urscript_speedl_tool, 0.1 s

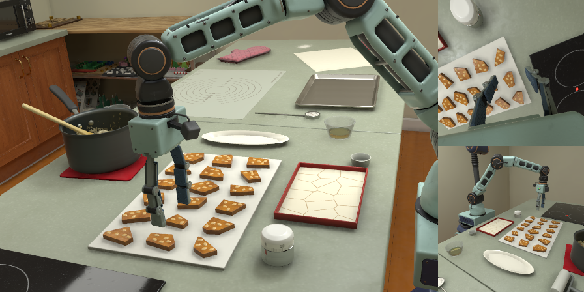R -126 453 796, 1 100 0, -47 0 -88, 74. Base. Camera 574, -3 39 92, 100 8 0

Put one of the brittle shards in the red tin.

speedl(in_tool([-0.268, -0.021, 0.062, 0.03, -0.03, 0.16]), a=5)
rq_move(149)
set_base([0.000, 0.000, 0.00])
